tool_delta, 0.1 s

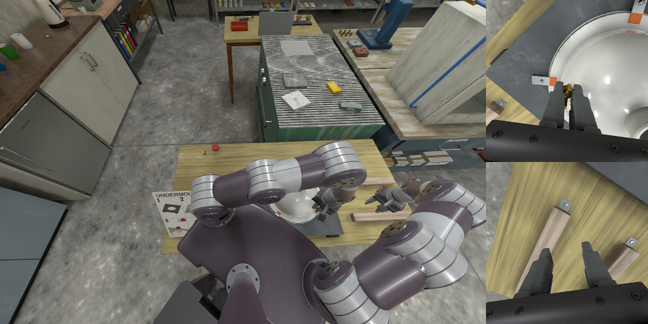R 631 790 205, 0 100 0, -66 0 75, 43. L 348 775 193, -1 100 1, -68 -1 73, 13. Base. Head 34 60. Camera 943, 0 87 50, 100 0 0

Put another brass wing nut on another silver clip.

R500500500500500500500 L472464533502499494487 B500500500 E500500
